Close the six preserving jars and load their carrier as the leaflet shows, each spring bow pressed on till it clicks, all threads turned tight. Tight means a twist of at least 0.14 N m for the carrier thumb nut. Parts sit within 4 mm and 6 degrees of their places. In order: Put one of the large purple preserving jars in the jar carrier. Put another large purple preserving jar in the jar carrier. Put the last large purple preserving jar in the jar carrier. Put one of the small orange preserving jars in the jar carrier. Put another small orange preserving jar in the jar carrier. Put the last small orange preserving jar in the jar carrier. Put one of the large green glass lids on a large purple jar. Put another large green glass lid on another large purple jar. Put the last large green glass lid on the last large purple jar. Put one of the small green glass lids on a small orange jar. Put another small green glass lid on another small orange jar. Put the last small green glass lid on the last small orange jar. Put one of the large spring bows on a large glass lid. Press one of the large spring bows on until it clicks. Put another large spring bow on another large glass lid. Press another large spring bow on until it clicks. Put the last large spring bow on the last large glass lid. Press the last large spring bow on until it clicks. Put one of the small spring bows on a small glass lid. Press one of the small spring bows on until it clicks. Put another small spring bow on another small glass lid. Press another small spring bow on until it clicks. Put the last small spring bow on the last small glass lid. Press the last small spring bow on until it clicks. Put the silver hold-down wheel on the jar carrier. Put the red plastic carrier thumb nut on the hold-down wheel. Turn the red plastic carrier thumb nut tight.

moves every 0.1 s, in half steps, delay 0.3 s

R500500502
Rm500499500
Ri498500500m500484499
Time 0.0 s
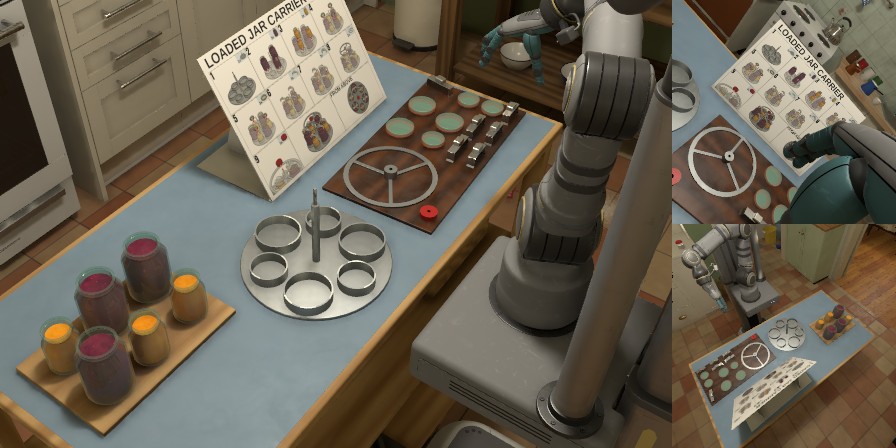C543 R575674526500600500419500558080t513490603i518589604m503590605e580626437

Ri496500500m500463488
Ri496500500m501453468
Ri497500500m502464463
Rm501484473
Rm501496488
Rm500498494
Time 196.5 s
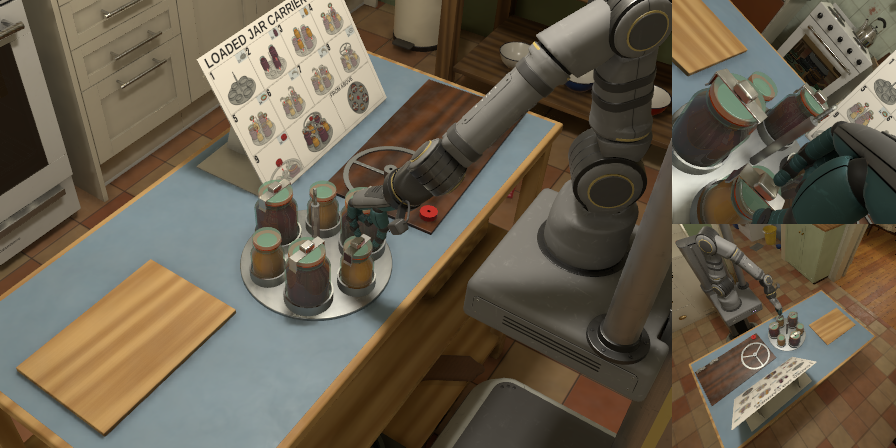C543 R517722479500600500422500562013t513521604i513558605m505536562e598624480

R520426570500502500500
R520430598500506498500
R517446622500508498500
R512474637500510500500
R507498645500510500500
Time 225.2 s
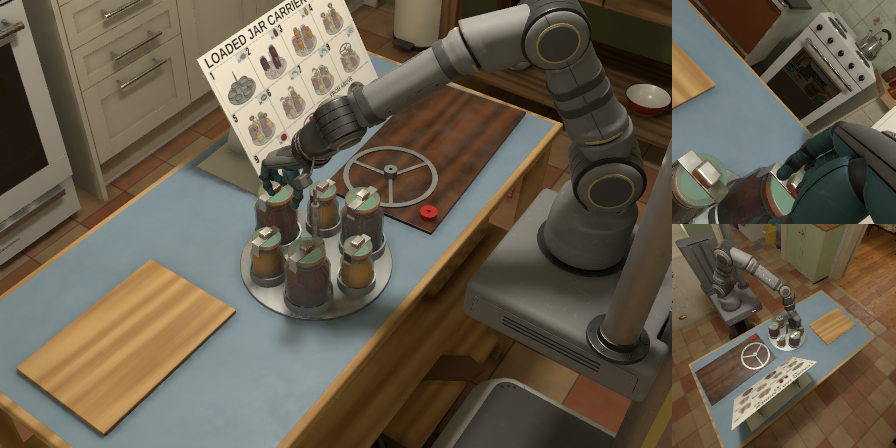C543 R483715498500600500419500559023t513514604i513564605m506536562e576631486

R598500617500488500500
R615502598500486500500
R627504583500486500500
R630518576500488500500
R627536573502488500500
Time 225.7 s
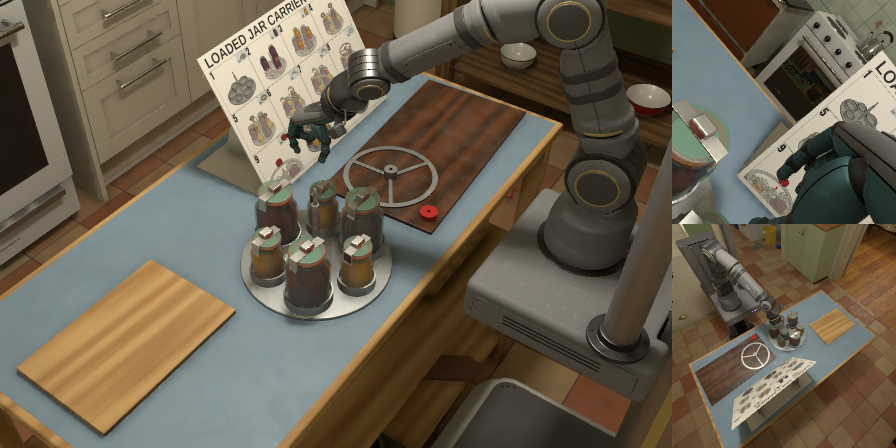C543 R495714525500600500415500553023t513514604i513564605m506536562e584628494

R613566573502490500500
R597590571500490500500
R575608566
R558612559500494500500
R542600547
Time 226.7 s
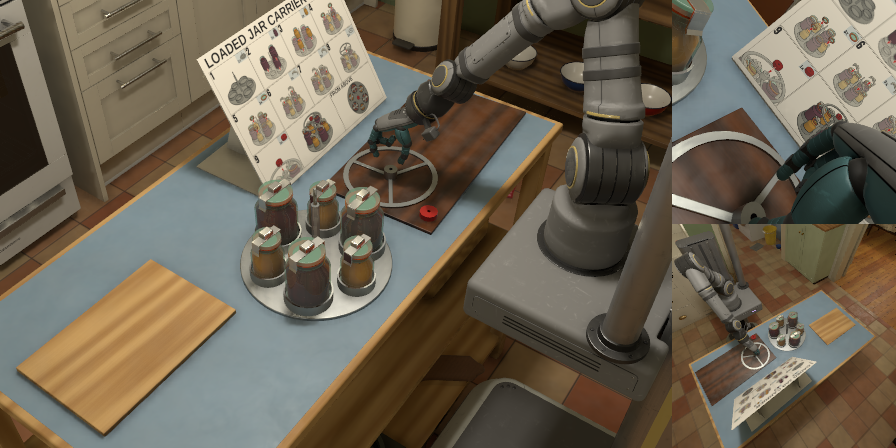C543 R530739551499600500409500541023t513514604i513564605m506536562e602634518

hold
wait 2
R500512500
R498524498498500498500
R498534498
R498532500
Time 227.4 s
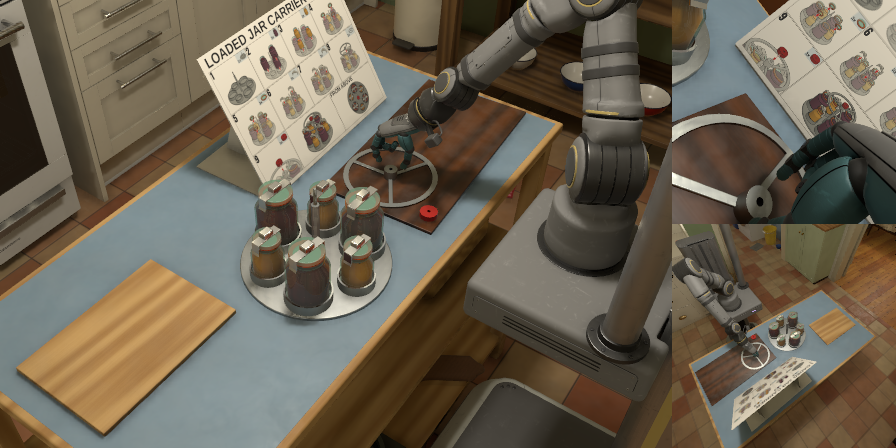C543 R531742552499600500409499541023t513514604i513564605m506536562e603636521

R500522500
hold
hold
R500502500
hold
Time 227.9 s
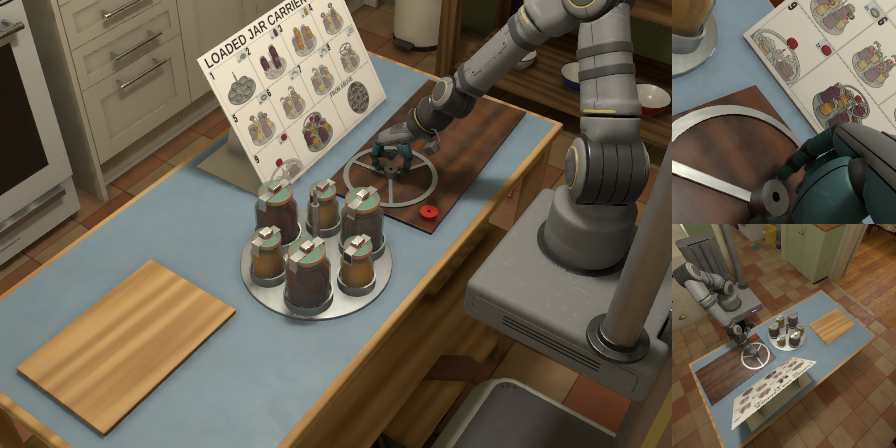C543 R531747552500600499409501541023t513514604i513564605m506536562e602639525

hold
Rt500505500i500496500
hold
Ri500496500
Rt500504500i500496500
Ri500496500
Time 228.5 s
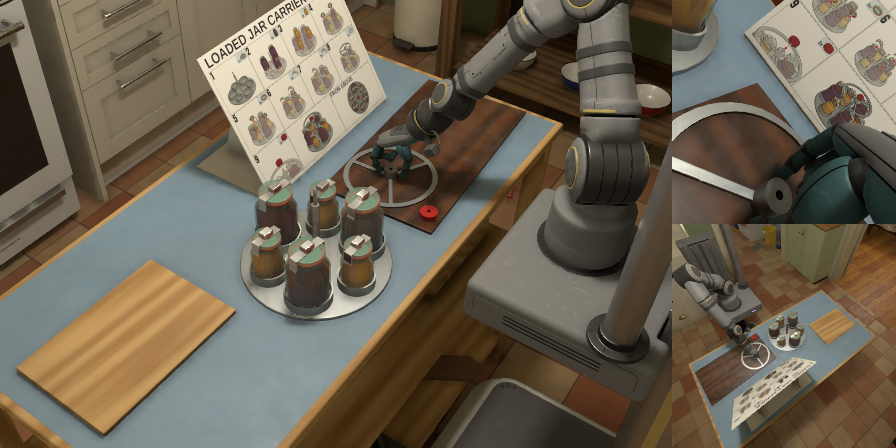C543 R531748552500600500409501541020t513516604i513563605m506536562e602640525

Rt500503500i500496500
Rt500503500i500496500
Rt500504500i500496500
Rt500502499i500497499
Rt500508498i501492497m500500498
Rt501514496i502486495m500500497
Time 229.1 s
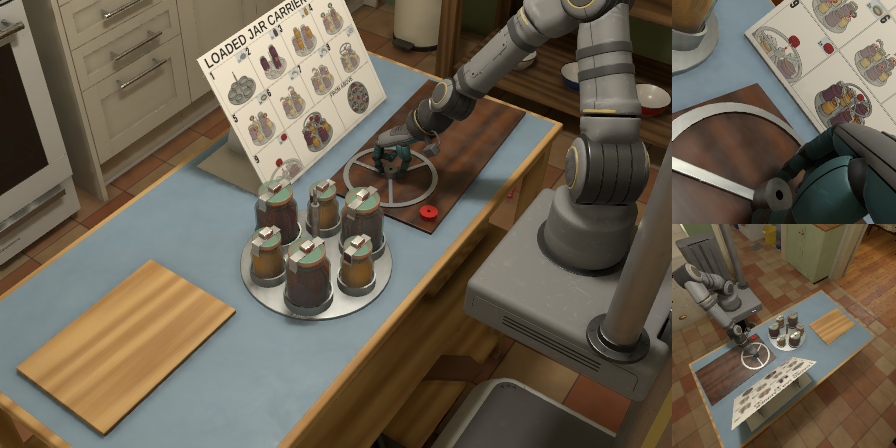C543 R531748552500600499409501541012t513521604i513557605m506536562e602640525

Rt501515496i502485496
R500490500t502515496i502486496m500500497
R500474500m500500497
R493448495
R482420487500498500500m500500497
R461400478500494500500
R435390474500486500500
R411390475500480500500m500500498
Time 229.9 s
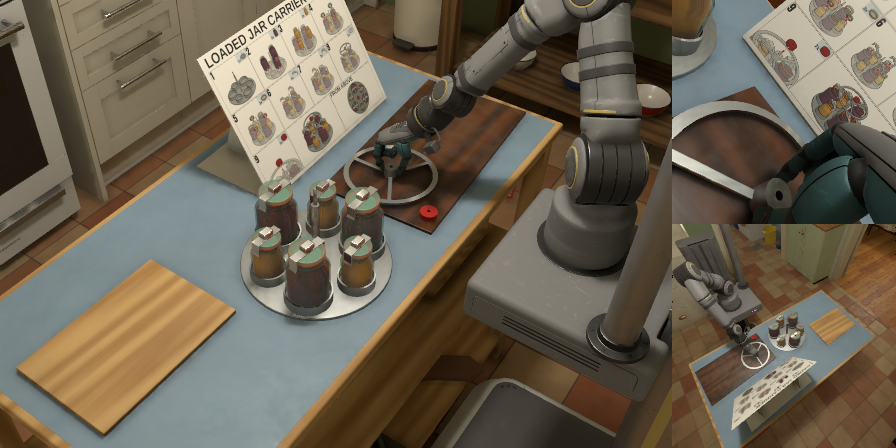C543 R531746551500600499409501541010t513523604i513555605m506536558e602638523

R394392476500476500500
R391396470500476500500
R395400458500480500500m500501499
R407408434
R423420408500498500500
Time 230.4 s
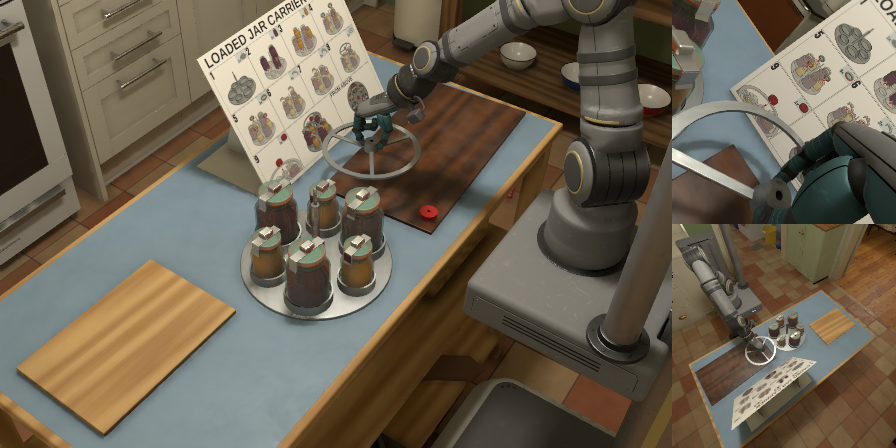C543 R519725547501600500405501532010t513523604i513555605m506536554e596630508

R444432385500510500500
R465446368500520502500
R482456360500528502500
R491462355500532502500
R491470355500532502500
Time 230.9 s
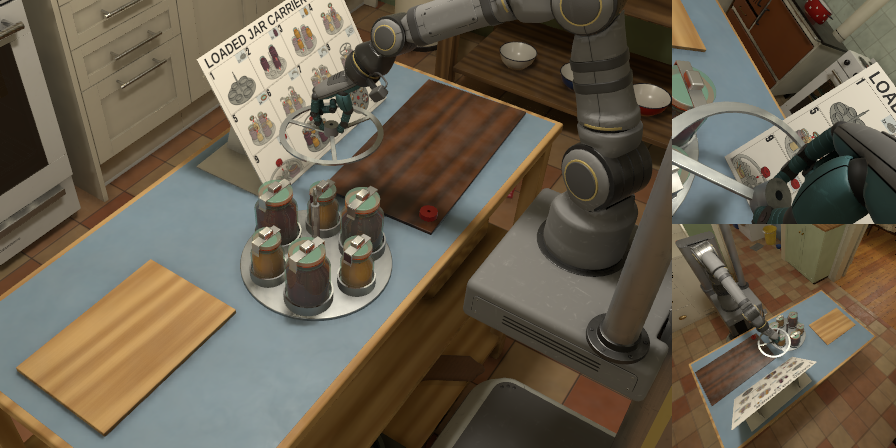C543 R501708534501600500403501526011t513523604i513555605m506537553e590628498

R484478360500528502500
R480498386500522502500
R481522422
R486534458498508500500
hold
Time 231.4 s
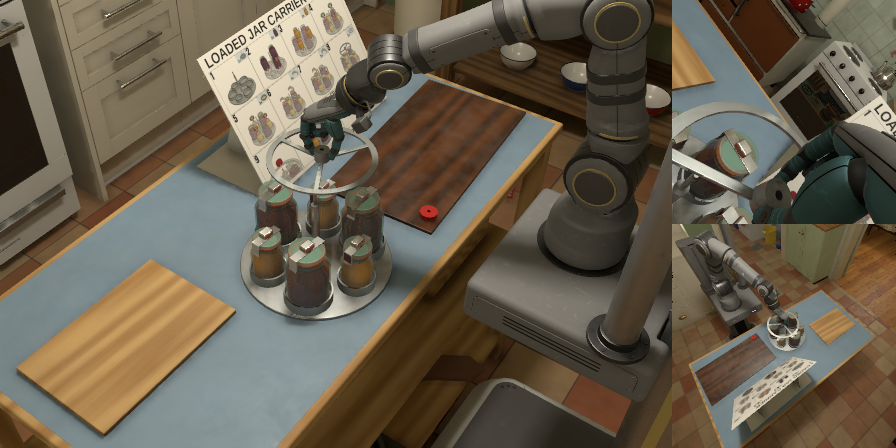C543 R498701505501600500410501543011t513523604i513555605m506537553e595625486

hold
hold
hold
hold
R502502502504494499500
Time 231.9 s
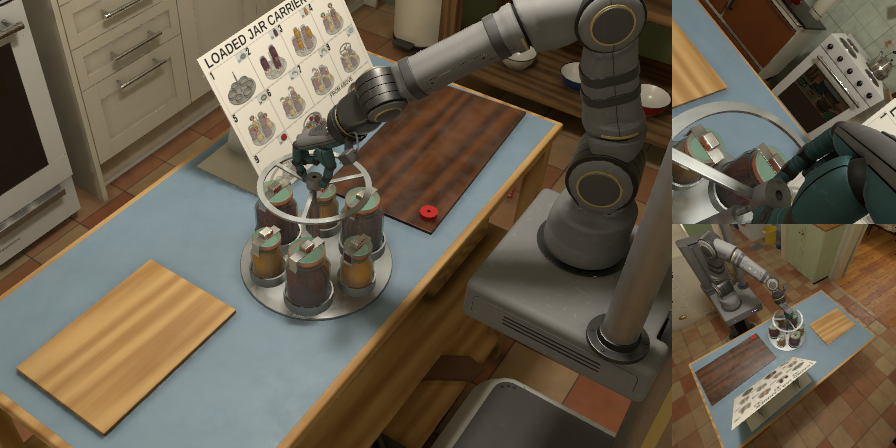C543 R496705495500600500413501549011t514523604i513555605m506537553e591625486

R501504504506488499500
R501506504
R501506504
R500506502
R500508500
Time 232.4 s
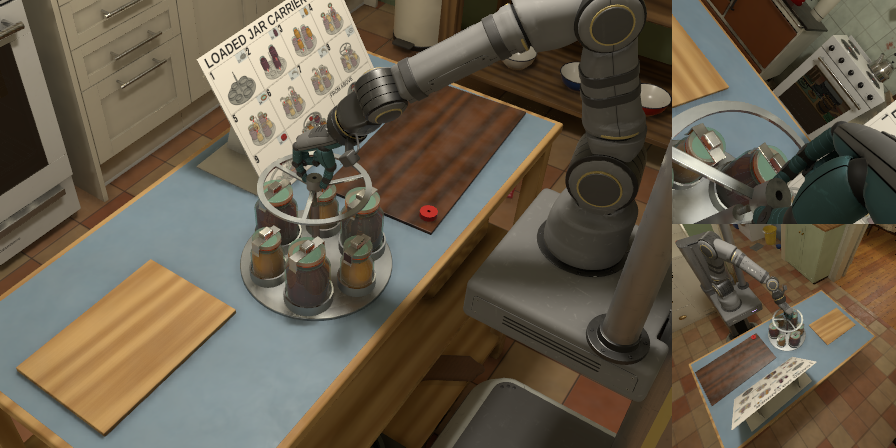C543 R496706495501600501412500547010t514523604i513555605m506537553e591626486

R500516500
R500524502
R502530502
R502532502
R502532502
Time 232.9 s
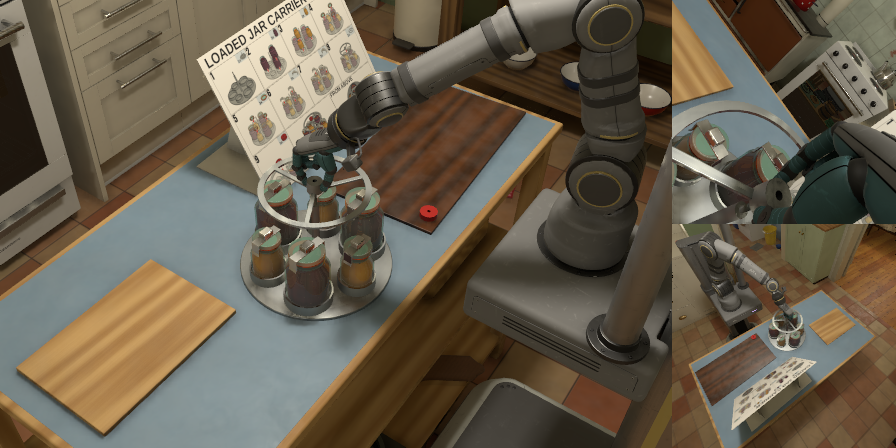C543 R496708495501600502410500544010t514523604i513555605m506537553e590626486

R500530502
R500520502
hold
hold
hold
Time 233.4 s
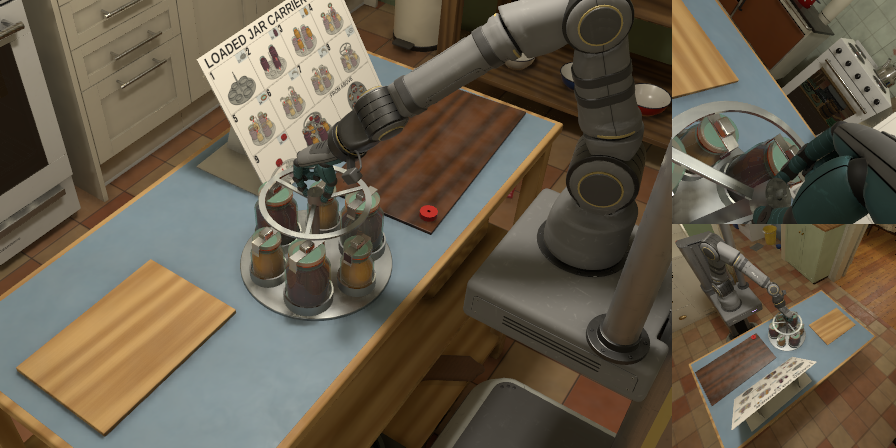C543 R496714495501600502410500544010t514523604i513555605m506537553e587627487

hold
R500500502500498500500t500508498i501493498
Rt500499500i500499500
Ri500501500
R502496502t500498500i500501500
R505474505t500498500i500502500
R515452510500494500500t500498500i500503500
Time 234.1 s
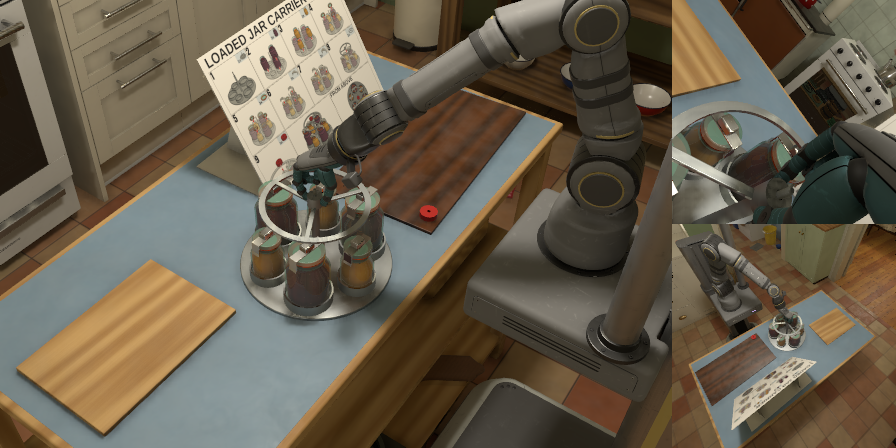C543 R496715495501600502410500544011t514522604i513555605m506537553e587627487

R536450530498484500500t500492500i500509500m500499503
R560460549498472500500t500492500i500509500m500500505
R575478568498464500500m500500505
R579488578500462500500t499496500m499500505
R581496581500460500500m499500504
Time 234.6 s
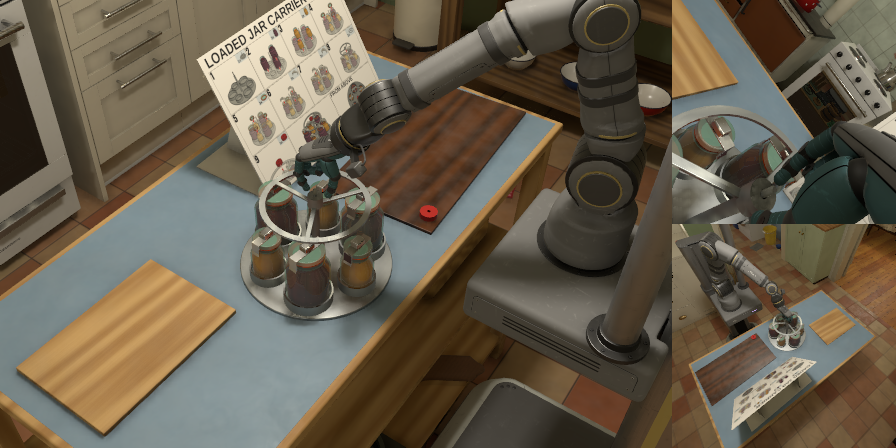C543 R498710496501600502409500541018t513518604i513560605m506537554e591626486

R582504573500458500500m500500503
R586514561498452502500m500500502
R586530547498448502500
R585544539500446502500i499501500
R582562530500446502500
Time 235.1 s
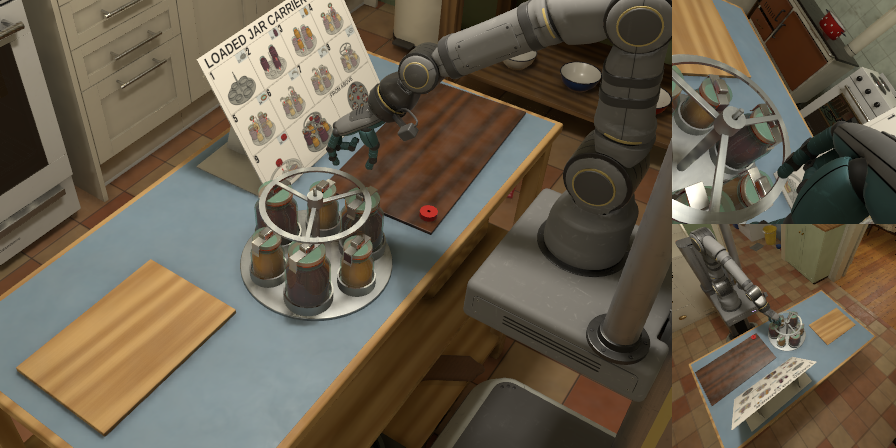C543 R511708509501600502402501521028t513511604i513567605m505537561e603624482

R583578524500446502500
R582592520500446500500
R582602520500446500500
R578610519500448500500
R572610521500454500500
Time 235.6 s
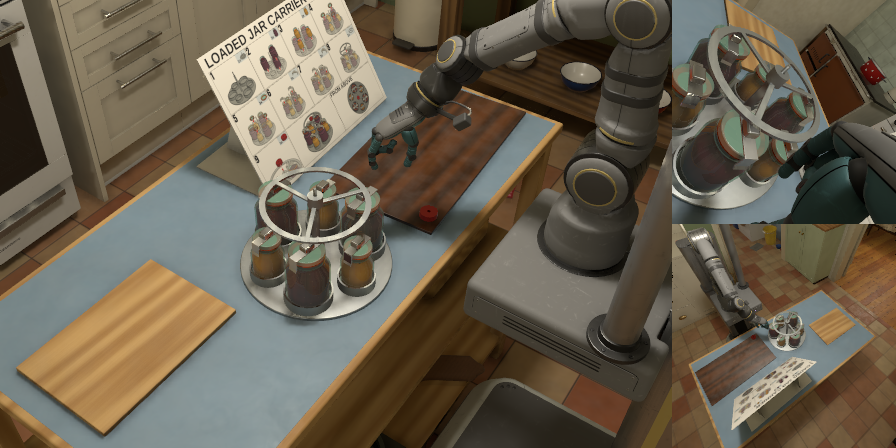C543 R530717518500600500401500483028t513511604i512568605m505537562e604624485

R558596519500462500500
R542576514500472500500
R525548510
hold
hold
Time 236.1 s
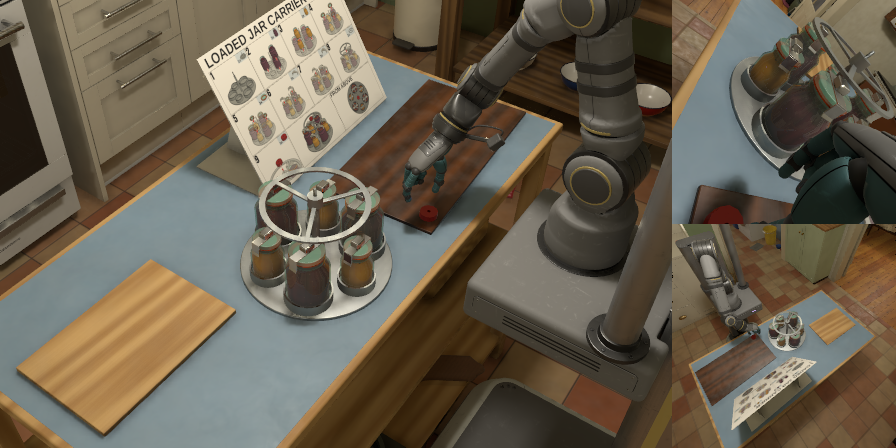C543 R545737522500600500412500452028t513511604i512568605m505537562e591627498

hold
hold
R500510500
R502522500500498498500
R502530500
R500528500
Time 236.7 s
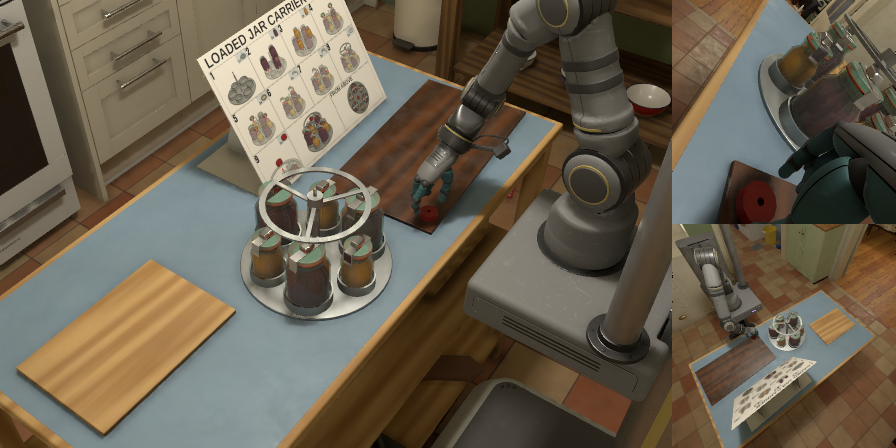C543 R548744523500600500416500446028t513511604i512568605m505537562e587630503

R500518500
hold
R500504502
hold
hold
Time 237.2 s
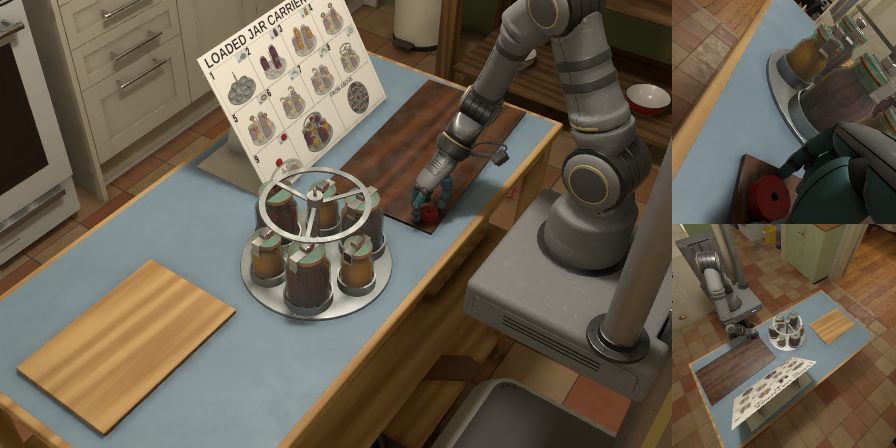C543 R548748523500600500416500445028t513511604i512568605m505537562e584632506

hold
Rt500505500i500495500
hold
Rt500505500i500495500
Rt500504500i500495500
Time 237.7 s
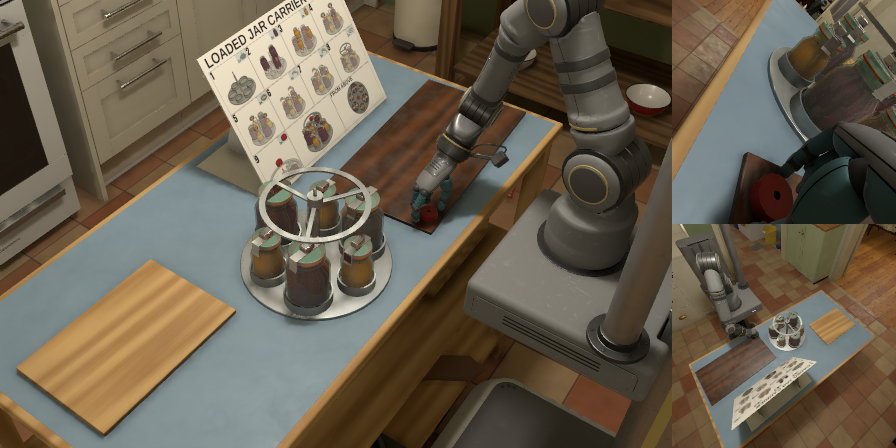C543 R548749523500600500416500445028t513511604i512568605m505537562e584633507

Rt500504500i500495500
Rt500504500i500495500
Rt500504500i500495500
Rt500502499i501496499
Rt501508499i502491498m500500498
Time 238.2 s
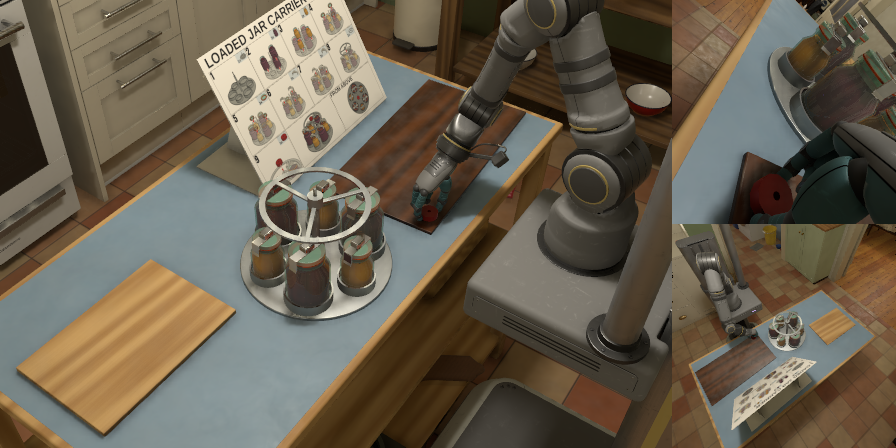C543 R548749523500600500416500445019t513517604i512561605m505537562e584633507

Rt501515497i502485496m500500497
R500490500t501516496
R500474500t501517496i501484496m500500497
R494450497
R485422492i502483495m500500497
R472398486
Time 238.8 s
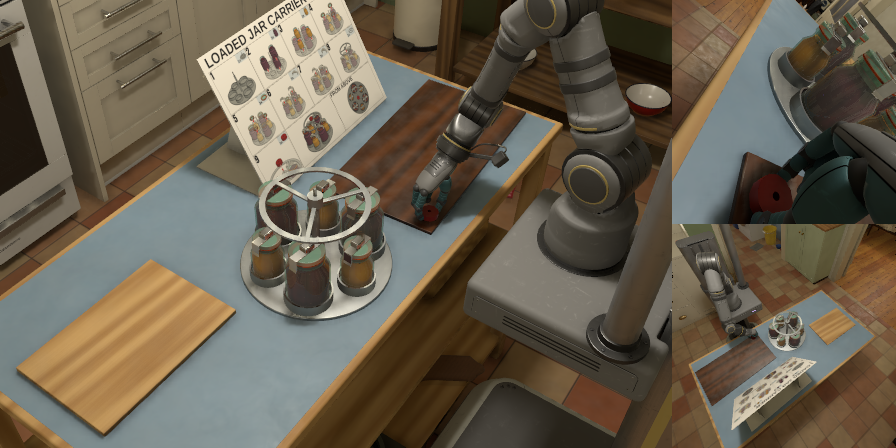C543 R548748523500600500416500445015t513519604i513558605m505537559e584632507

R459380478
R449370474i503484495m500500498
R444368470
R436372466
R423384460m500501498
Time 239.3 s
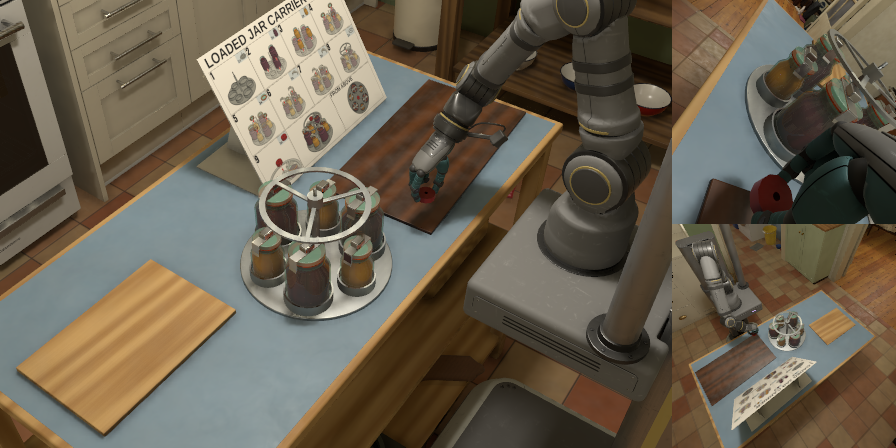C543 R544734521500600500416500445015t513519604i512558605m505537556e593627496

R406402452
R391426444
R380452438
R372476435
R370490433
